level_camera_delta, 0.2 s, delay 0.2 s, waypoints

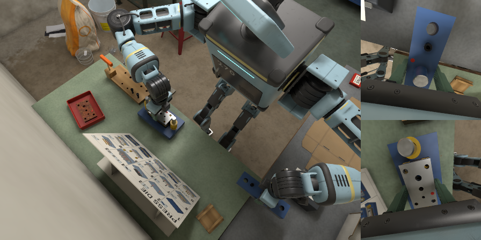R -53 867 465, -1 100 1, 62 -1 78, 60. L 349 853 114, -1 100 0, -63 -1 -77, 56. Base. Camera 938, 4 89 45, 100 -4 0

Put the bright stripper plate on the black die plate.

R500504502499501500490 L500490500501499500490 B499500500
